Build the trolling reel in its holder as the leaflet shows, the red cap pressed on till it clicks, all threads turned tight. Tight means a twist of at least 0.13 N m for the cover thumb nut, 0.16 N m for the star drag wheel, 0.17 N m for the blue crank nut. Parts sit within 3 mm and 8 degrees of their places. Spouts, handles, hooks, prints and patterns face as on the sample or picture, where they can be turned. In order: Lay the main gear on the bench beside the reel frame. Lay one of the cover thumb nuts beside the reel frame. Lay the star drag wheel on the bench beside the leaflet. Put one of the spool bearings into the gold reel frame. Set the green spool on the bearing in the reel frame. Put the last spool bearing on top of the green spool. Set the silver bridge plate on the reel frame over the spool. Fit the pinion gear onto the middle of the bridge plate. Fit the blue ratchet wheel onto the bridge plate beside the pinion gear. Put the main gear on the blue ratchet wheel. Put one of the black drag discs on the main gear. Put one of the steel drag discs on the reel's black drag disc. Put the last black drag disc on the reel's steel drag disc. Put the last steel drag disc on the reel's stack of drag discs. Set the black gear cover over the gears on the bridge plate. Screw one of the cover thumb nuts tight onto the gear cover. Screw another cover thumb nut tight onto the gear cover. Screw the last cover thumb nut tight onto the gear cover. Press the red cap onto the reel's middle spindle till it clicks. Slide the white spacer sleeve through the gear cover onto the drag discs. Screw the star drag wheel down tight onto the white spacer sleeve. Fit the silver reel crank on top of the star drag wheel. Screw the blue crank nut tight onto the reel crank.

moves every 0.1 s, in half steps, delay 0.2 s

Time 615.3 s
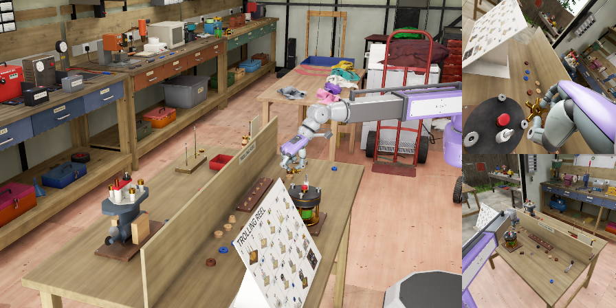C521 R558680668500600500410500456002t518531604i518564605m507533570r492528564l483531556e606629691

R542496508500538500500
R533500508500538500500
R522504506500538500500
R516506505500534500500
R507504504501522498500
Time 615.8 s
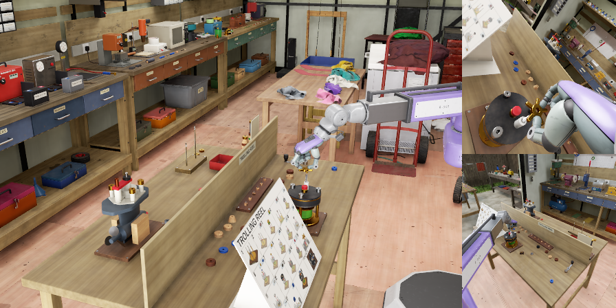C521 R568680669500600500401499488002t518531604i518564605m507533570r492528564l483531556e620629685

R503500502
hold
hold
R501506498
R501514498
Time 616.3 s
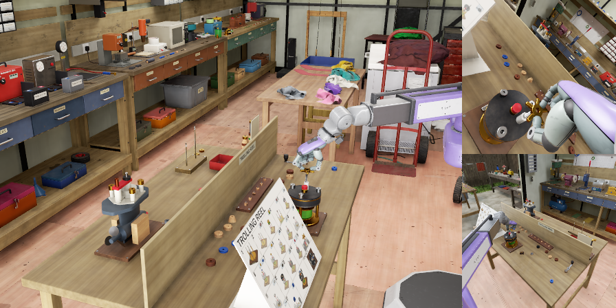C521 R570681670500600500400500505002t518531604i518564605m507533570r492528564l483531556e622630682

R501516498
R502512501
R502506501
hold
hold
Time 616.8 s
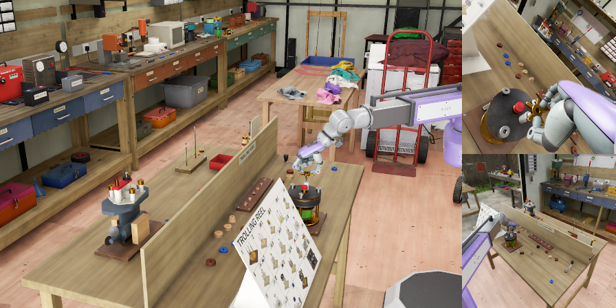C521 R570684669500600500400500504002t518531604i518564605m507533570r492528564l483531556e621632681

R502500501
R502512501
R502524501
R502526501
R502518501
hold
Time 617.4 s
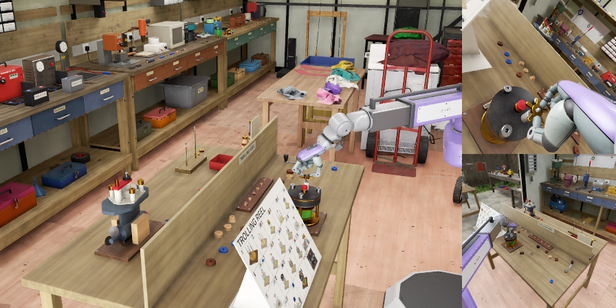C521 R570687669500600500400500504002t518531604i518564605m507533570r492528564l483531556e621635681

R502502501
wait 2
Rt501504498i500497499r500500499l500500501
Rt500500501i500499500r500500499l500500499
Rt500499500i500501500r499500500l501500500
Rr499500500l501500500
Rt500498500i500501500r500500501
Ri500501500r501500500
Rt499494501i499505500m500500501l500500501
Rt500492502i499510500m500501508r500500503l500500506
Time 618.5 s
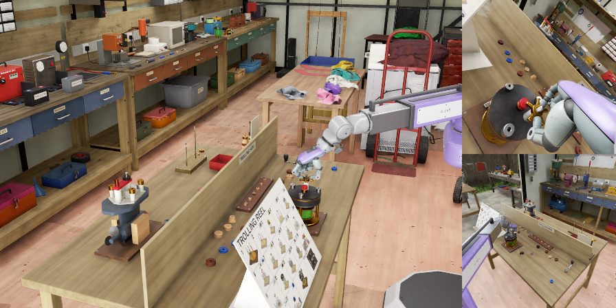C521 R570689669500600500400500504004t517530604i518566605m507533570r492528565l483531556e621637681

Rt499491502i498513499m500501511r499502509l500499507
Rt499491502i499511502m499502511l499501507
Rt498489506i498509507m499503508r499501505l500501504
Rt499488511i499509512m499503506r500501505l500502507
Rt499488513i499509514m500502504r500501504l500501506
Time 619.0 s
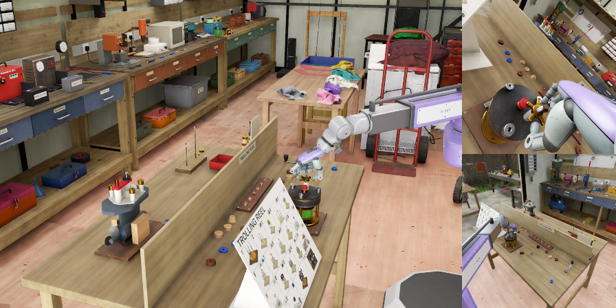C521 R570689669500600500400500504019t517521606i516577605m507533578r492529571l483530562e621637681

Rt499491510l500501502
Rt501495505i501502505l500501502
Rt502497502i500503500m500500501l500500502
Rt502498501i500502500l500500503
hold
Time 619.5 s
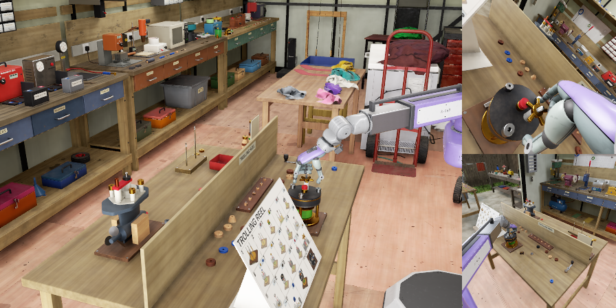C521 R570689669500600500400500504044t515504620i515590621m506536586r492531577l482532568e621637681

Rt498499500
hold
hold
R501496503
R501492503
R503486502
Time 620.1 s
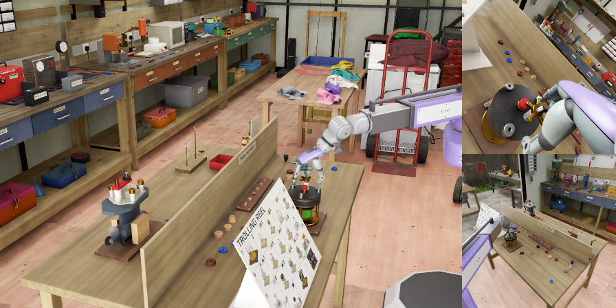C521 R570689669500600500400500504047t515502622i515593622m506536587r492531578l482532570e621637681

R503482502
R502478501
R502476501
R504476500
R509482501
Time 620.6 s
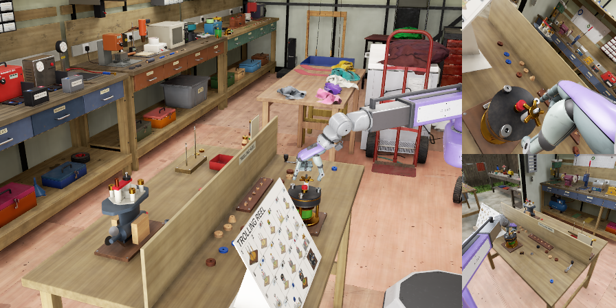C521 R570686670500600500400500504047t515502622i515593622m506536587r492531578l482532570e621635681

R512490500
R516494500
R519494500
R519494500
R516496500
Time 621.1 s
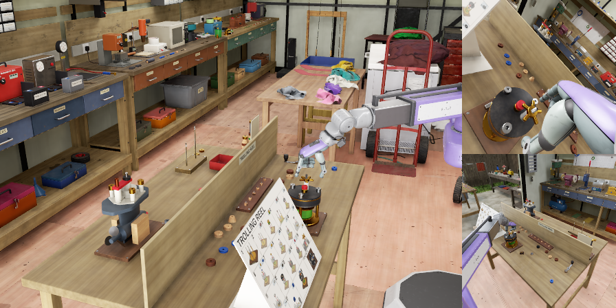C521 R572683669500600500400500504047t515502622i515593622m506536587r492531578l482532570e623632681

R512500500
R506504501
R502508501
R502514501
R504514505
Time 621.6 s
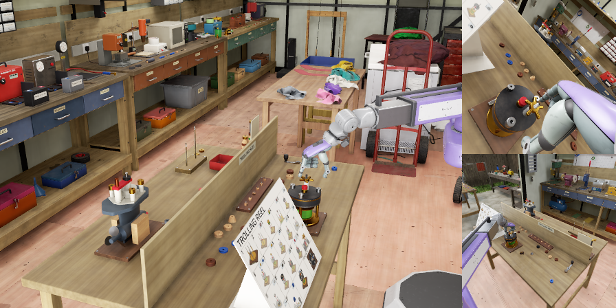C521 R575683669500600500400500504047t515502622i515593622m506536587r492531578l482532570e626632681

R507508511
R513500517
R523498521
R532498517
R539498509
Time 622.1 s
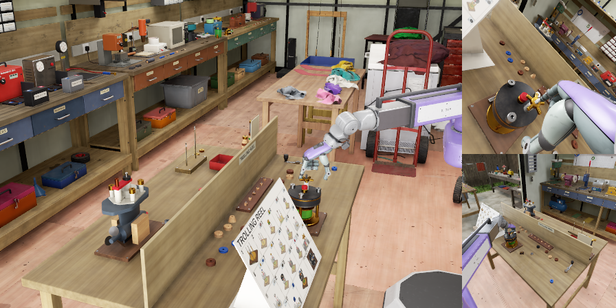C521 R576686671500600500400500504047t515502622i515593621m506536587r492531578l482532570e627634683

R540498496
R535498484
R528498472i500497501
R517498464i501496501
R504500463
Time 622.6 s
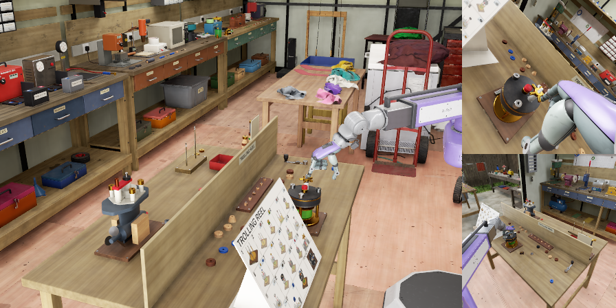C521 R584686670500600500400500504048t515502622i514595621m506536587r492531578l482532570e635634684

R489500463
R477498472
R467498481
R464498495i501502500
R464498506i501503499
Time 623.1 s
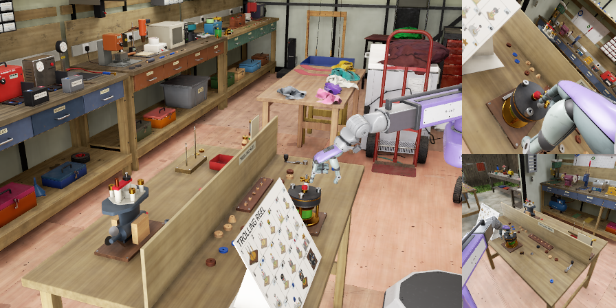C521 R583686662500600500400500505045t515502622i515589622m506536587r492531578l482532570e634634676

R469498521i501505499
R474498531i500506499
R486498538i500506498
R500498539i499506498
R514498539
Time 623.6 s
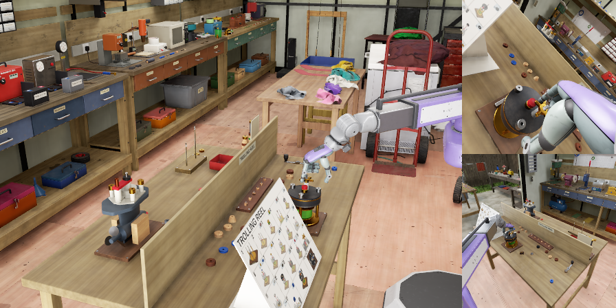C521 R575686665500600500400500504046t515502622i517591622m506536587r492531578l482532570e626634677

R525498531i498502499
R533498522
R539498509i498498500
R540498496i498496501
R535498484i499495501
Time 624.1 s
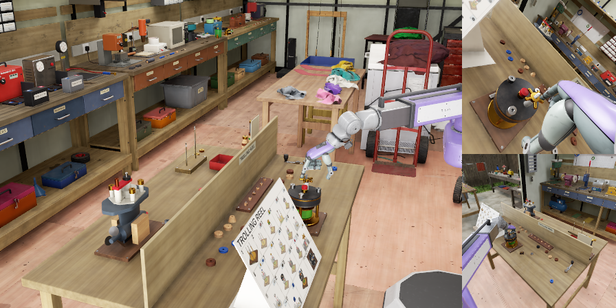C521 R578686672500600500400500504050t515502622i516598620m506536587r492531578l482532570e630634684

R528500472i500493501
R516500465i501492502
R504500463i502493502
R489498463i502495501
R479498469
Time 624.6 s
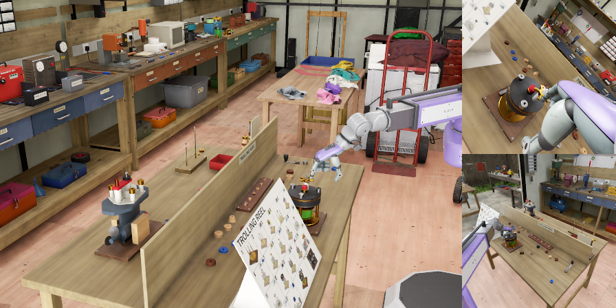C521 R586686667500600500400500505047t515502622i513593621m506536587r492531578l482532570e636634681

R467498481i502500500
R464498495i502503499
R463498508
R470498519
R475498530i500502500
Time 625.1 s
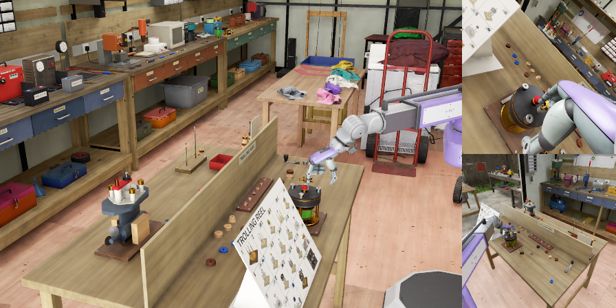C521 R579686662500600500400500504044t515502622i516586622m506536587r492531578l482532570e630634675

R487498537i500499501
R499498541i499498501
R514498539
R524500533i498498500
R526500523i498496500
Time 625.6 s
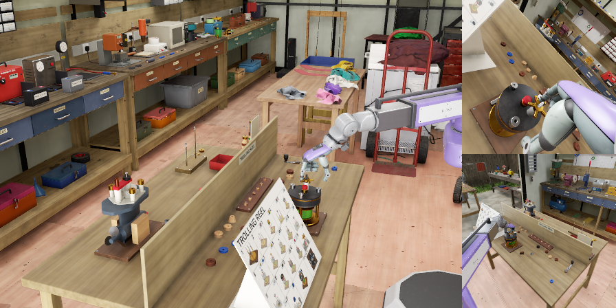C521 R575686669500600500400500504044t515502622i517587622m506536587r492531578l482532570e626634680

R518498513
Ri499495500
hold
Ri500495500
hold
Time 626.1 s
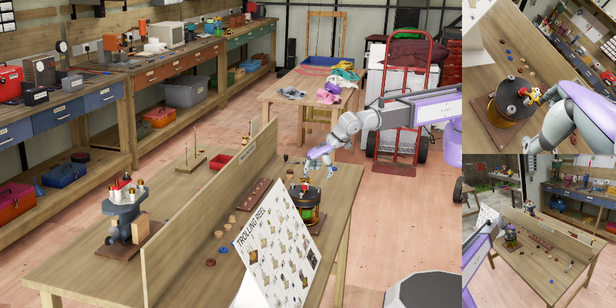C521 R579686673500600500400500504044t515502622i515586622m506536587r492531578l482532570e630635685

R512498500
R526498499i501496500
R535498493i501495501
R535498484i501494501
R528498472
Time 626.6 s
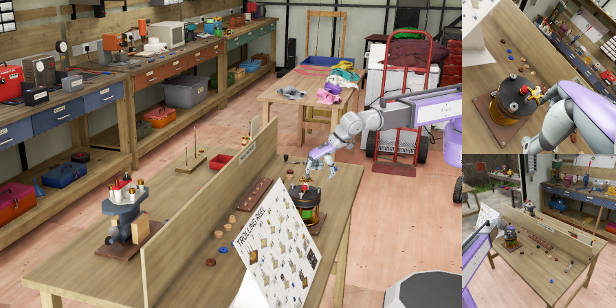C521 R581686672500600500400500504043t515502622i515584622m506536587r492531578l482532570e632635684

R516498465
R503498464i501498500
R488498465i501501500
R478498471i501502500
R469498482i500507499
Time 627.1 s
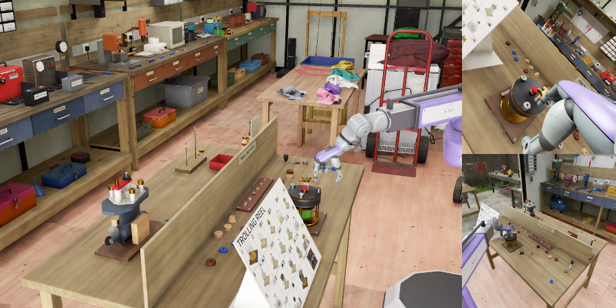C521 R585686665500600500400500505040t515502622i516579623m506536587r492531578l482532570e636635679

R464500495i499511499
R462500510i499513499
R465498523
R474498531i499507499
R487498537
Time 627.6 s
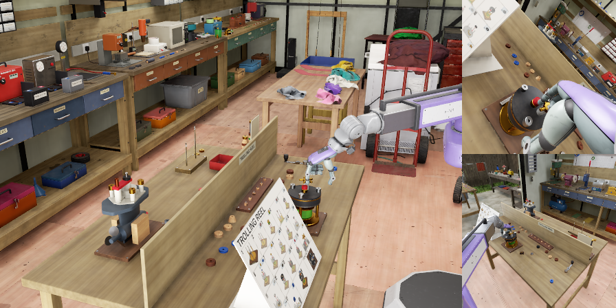C521 R577687662500600500400500504043t515502622i517584622m506536587r492531578l482532570e629635675

R499498541i498503499
R513498540i498501500
R524498533i498498500
R533498522i499495501
R541498510i499493501
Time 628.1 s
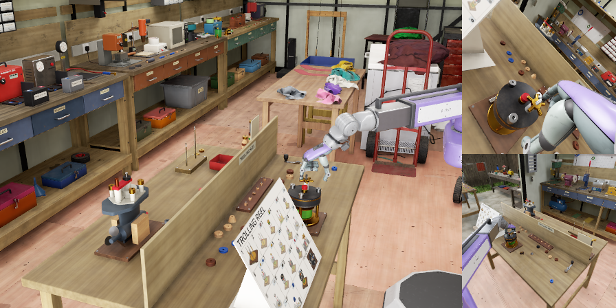C521 R576687670500600500400500504046t515502622i516590621m506536587r492531578l482532570e627635682

R540498496i500492501
R538498483i500492501
R526500471
R516500465i501495500
R503498464
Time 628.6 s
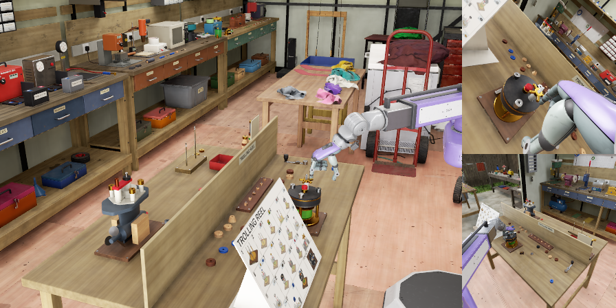C521 R585687670500600500400500504043t515502622i514584622m506536587r492531578l482532570e635635684

R491498464
R478498471i501501500
R467498481
R464498495
R463498508
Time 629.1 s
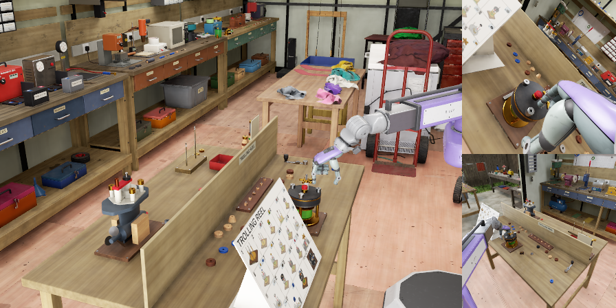C521 R583687662500600500400500504040t515502622i516579622m506536587r492531578l482532570e634635676

R468498518i500503500
R477498523i500504500
R488498521
Ri499504500
Ri498504500
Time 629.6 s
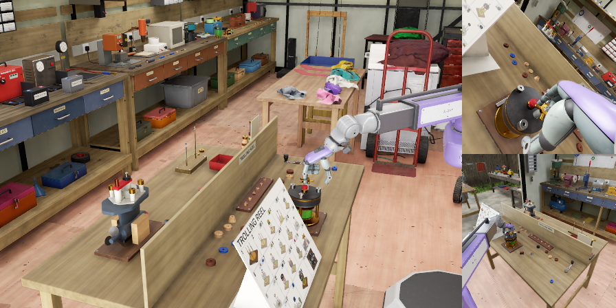C521 R576687663501600500400501504040t515502622i517579622m506536587r492531578l482532570e626635677

R501498505i498504500
hold
Ri498503499
Ri498503499
R500498507
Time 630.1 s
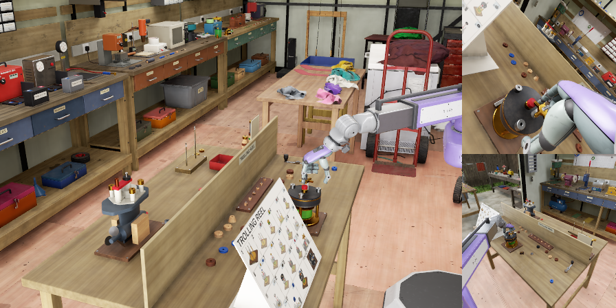C521 R575687665500600500400500504042t515502622i517582623m506536587r492531578l482532570e626635678

Ri498503500
R500498507i498502500
hold
hold
hold
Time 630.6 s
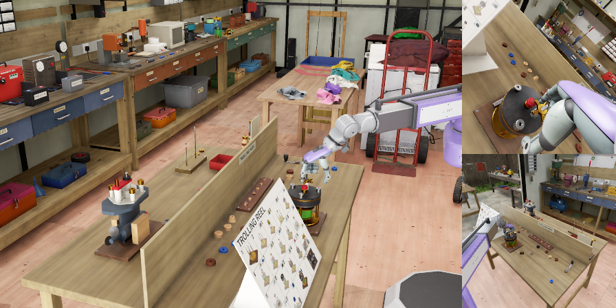C521 R575687665500600500400500504043t515502622i515584622m506536587r492531578l482532570e626635678

R500498507
R501498510
R501498510
Ri499500500
hold
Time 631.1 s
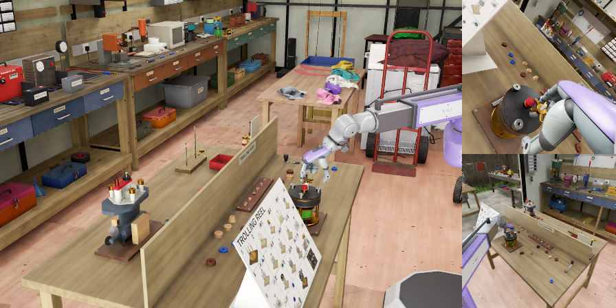C521 R574687666500600500400500504043t515502622i515584622m506536587r492531578l482532570e625635679

hold
R503498507
R503498511
Ri499500500
Ri499500500
Ri499500499
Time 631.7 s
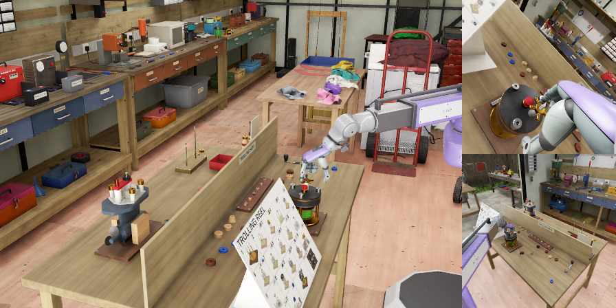C521 R574687667500600500400500504043t515502622i515584622m506536587r492531578l482532570e626635680

hold
hold
R505498508i499500500
R506498510i499498501
Ri499497501
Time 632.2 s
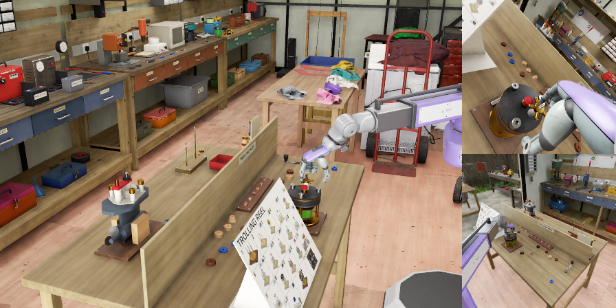C521 R574687667500600500400500504043t515502622i516584622m506536587r492531578l482532570e625635680

R502498508
hold
hold
Ri497498499
R503498502
